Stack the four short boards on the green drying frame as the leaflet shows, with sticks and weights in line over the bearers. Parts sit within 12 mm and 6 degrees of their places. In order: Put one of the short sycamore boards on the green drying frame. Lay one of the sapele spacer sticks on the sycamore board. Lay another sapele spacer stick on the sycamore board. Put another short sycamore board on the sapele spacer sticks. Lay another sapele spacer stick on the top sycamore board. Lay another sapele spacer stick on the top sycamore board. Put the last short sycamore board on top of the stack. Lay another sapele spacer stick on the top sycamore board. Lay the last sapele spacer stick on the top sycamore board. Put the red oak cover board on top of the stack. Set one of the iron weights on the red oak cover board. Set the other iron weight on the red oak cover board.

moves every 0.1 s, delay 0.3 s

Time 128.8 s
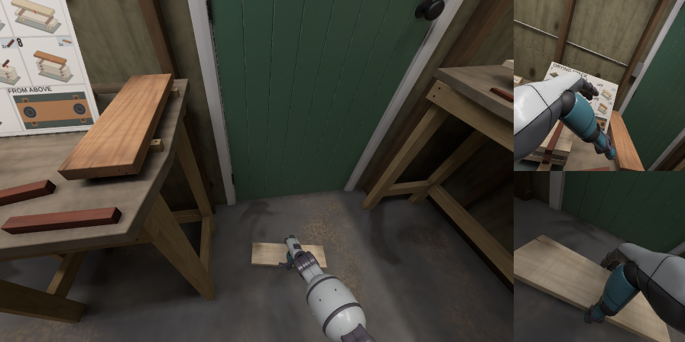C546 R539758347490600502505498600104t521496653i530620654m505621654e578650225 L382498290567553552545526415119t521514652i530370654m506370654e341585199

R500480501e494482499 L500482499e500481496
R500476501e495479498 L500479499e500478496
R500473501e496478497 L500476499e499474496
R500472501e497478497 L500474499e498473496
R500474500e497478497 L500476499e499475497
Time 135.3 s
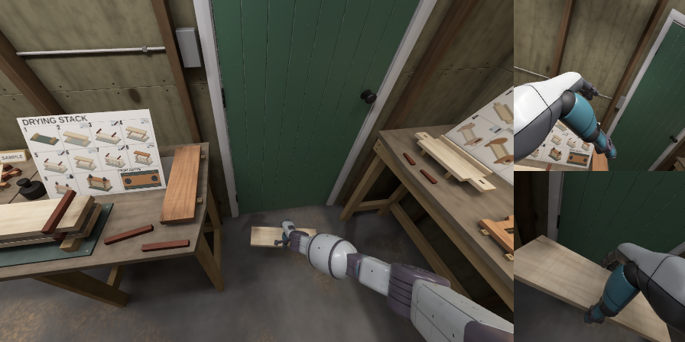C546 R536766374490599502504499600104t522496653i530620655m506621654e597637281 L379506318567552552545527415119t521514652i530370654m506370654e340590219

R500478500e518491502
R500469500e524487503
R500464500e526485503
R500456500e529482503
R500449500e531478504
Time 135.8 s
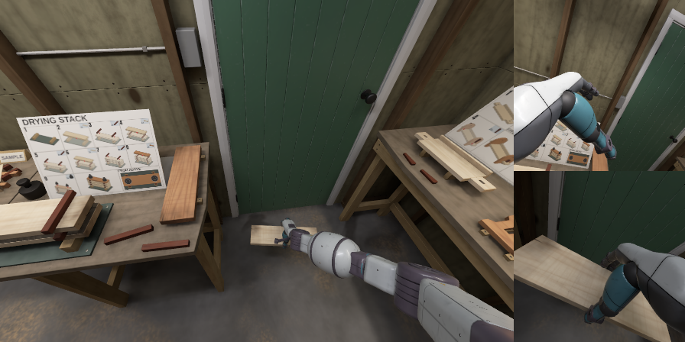C546 R536759374490599502504498600104t522496653i530620655m506621654e604634281 L379506317568552552545527415119t521514652i530370654m506370654e340590219

R499445499499499500500e532475505
R499443500499498500500e530474506
R499443500e528474506
R499442500500498500500e526473506
R499442500499498500500e524473506
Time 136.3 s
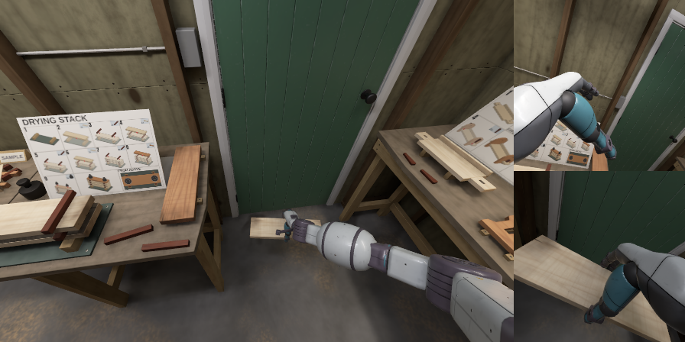C546 R536733374490600502503498600104t522496653i530620655m506621654e619623282 L379506317568552552545527415119t521514652i530370654m506370654e340590219

R499441501499498500500e522473507
R499442500499498500500e520474507 L500500499
R498443499499498500500e518474506
R498442500499498501500e516474506
R498442500e515475507
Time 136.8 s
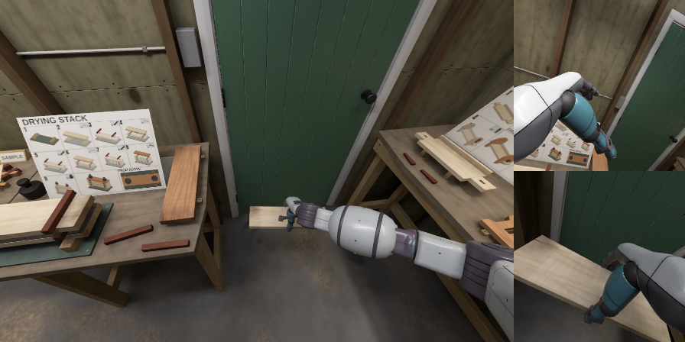C546 R536703373491600502500498600104t522496653i530620655m506621654e632609284 L379506317568552552545527415119t521514652i530370654m506370654e339590219

R497442500499498500500e513476507
R496441500e511477508
R496440500500498500500e510476508
R495442499e508478508
R494442499500498500500e506479509
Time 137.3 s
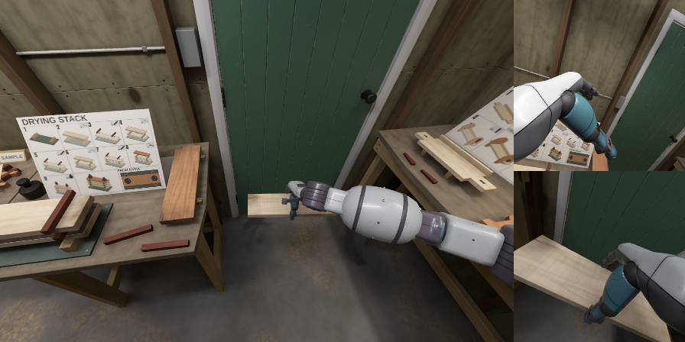C546 R535673373490599501498499600104t522496653i530620655m506621654e639597287 L379506317568552552545527415119t521514652i530370654m506370654e339590219

R492442499e504480511
R491443498499498500500e501481512
R489441498499498500500e499481514
R486442497e496483516
R483445495500498500500e492486519
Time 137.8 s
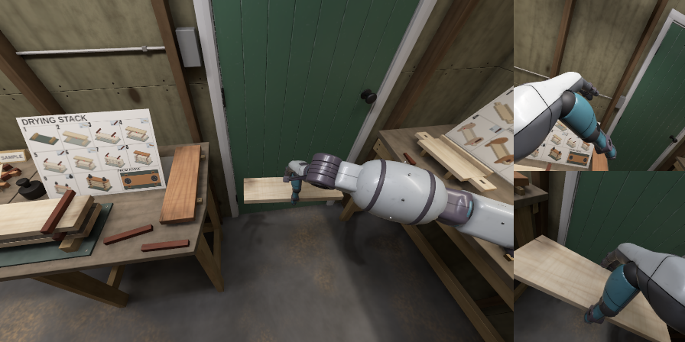C546 R531644372490599501495498600104t522496653i530620655m506621654e642586292 L379506317568552552545527415119t521514652i530370654m506370654e339590219

R479446495500498500500e488488522
R474449493e482490526
R467452492499498500500e475492531
R461458490e469495534
R455467488500498500500e462498536
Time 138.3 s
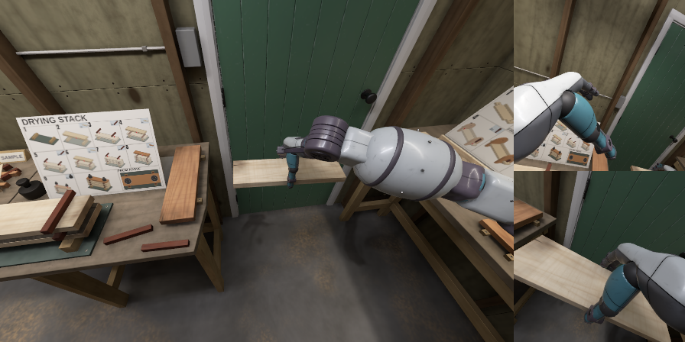C546 R522616369490599501492498600104t522496653i530620655m506621654e637580302 L379506317567552552545527415119t521514652i530370654m506370654e339590219

R451473487e457499536
R448481486500498499500e452502535
R447486486e449503533
R448493485e449504529
R450497485500499500500e451505524
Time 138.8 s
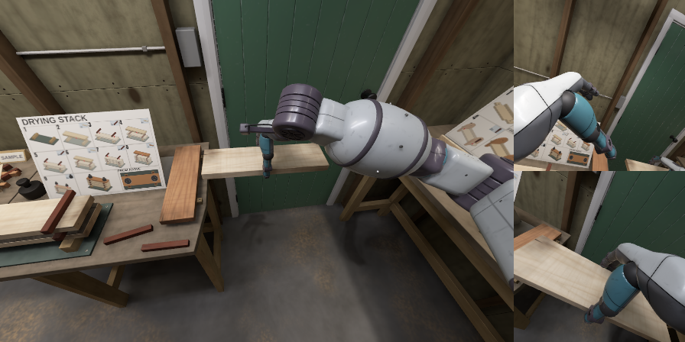C546 R498601363490599500489499599104t522496653i530620655m506621654e617579320 L379506317567552552545527415119t521514652i530370654m506370654e339590219

R456498487e457504519
R464500489e464504514
R473500492e473503509
R481500494e481502506
R490499497e490501503
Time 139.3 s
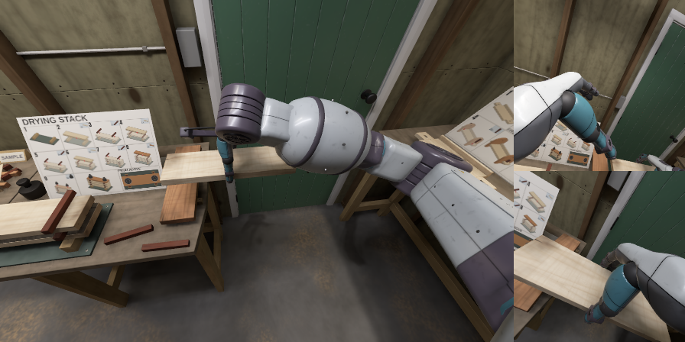C546 R474600356490600500488499599104t522496653i530620655m506621654e593581331 L379506317567552552545527415119t521514652i530370654m506370654e340590219

Re497501501
hold
hold
hold
hold
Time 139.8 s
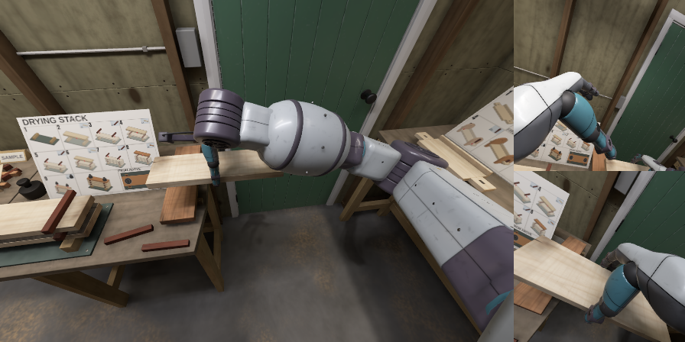C546 R469600354490600500487499599104t522496653i530620655m506621654e587582333 L379506317567552552545527415119t521514652i530370654m506370654e340590219

hold
B500502500
B500505500
B499508500
B499510500
B499512500
B498515500
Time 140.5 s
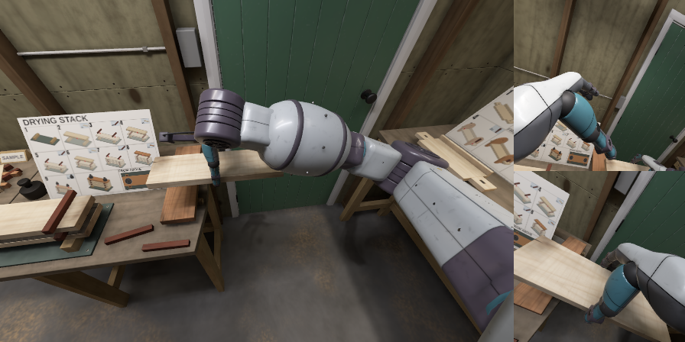C546 R469600354490599500487499599104t522496653i530620655m506621654e587582333 L379506317567552552545527415119t521514652i530370654m506370654e339590219

B498517500
B498520500
B498522500
B497524500
B497526500
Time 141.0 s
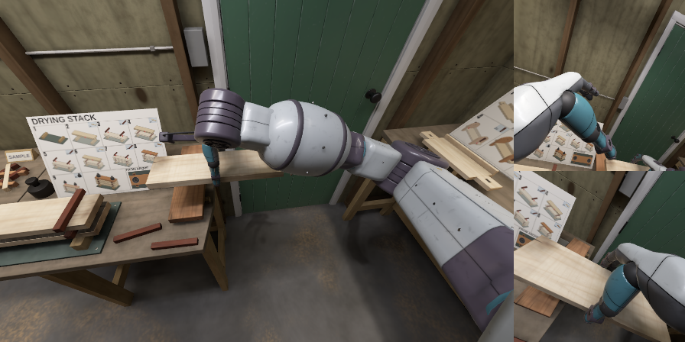C546 R469600354490600500487499599104t522496653i530620655m506621654e586582333 L379506317567552552545527415119t521514652i530370654m506370654e338590219

B497528500
B497530500
B497531500
B497533500
B497535500
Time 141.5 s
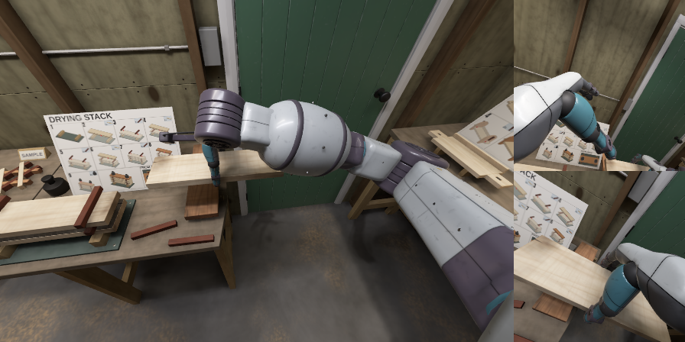C546 R469600354490600500487499599104t522496653i530620655m506621654e586582333 L379506317567552552545527415119t521514652i530370654m506370654e338590219

B496536500
B496537500
B496538500
B496539500
B496540500
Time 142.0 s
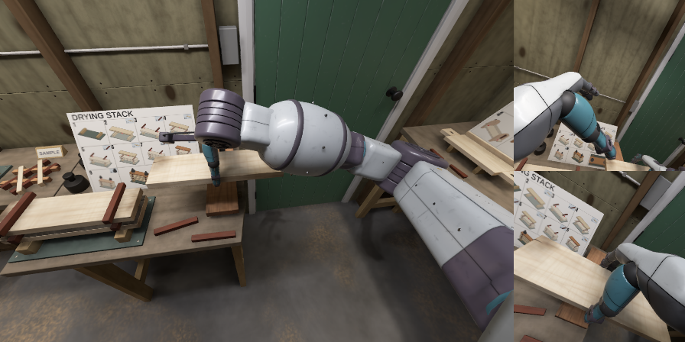C546 R469600354490600500487499599104t522496653i530620655m506621654e586582332 L379506317567552552545527415119t521514652i530370654m506370654e338590218

B496540500
B496541500
B496541500
B496541499
B496541500
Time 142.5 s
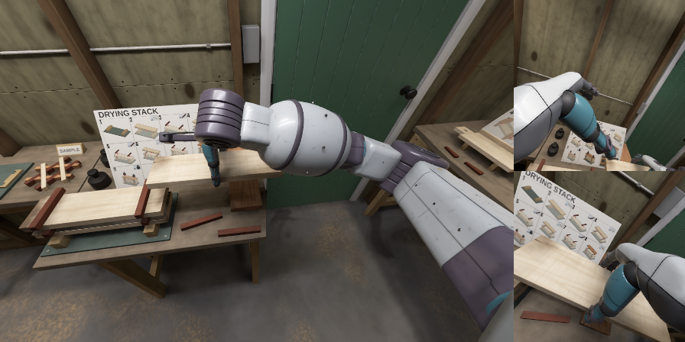C546 R469600354490600500487499599104t522496653i530620655m506621654e585582332 L379506317567552552545527415119t521514652i530370654m506370654e337590218

Rt501534501i499475502 B496541500
B496541500
B496540500
B496539500
B496538500
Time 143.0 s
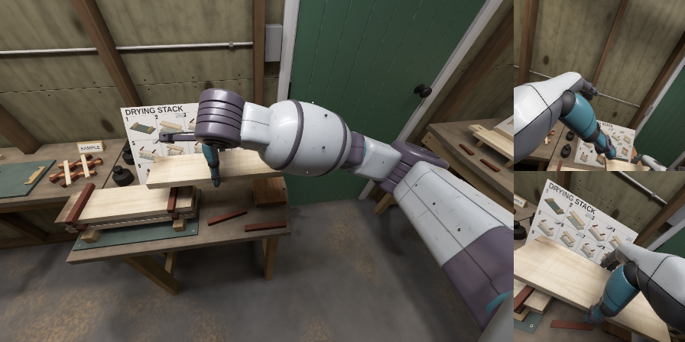C546 R469600354490600500487499599104t522496653i530620655m506621655e586582332 L379506317567552552545527415119t521514652i530370654m506370654e337590218

B496538500
B496537500
B496535500
B496533500
B497532500
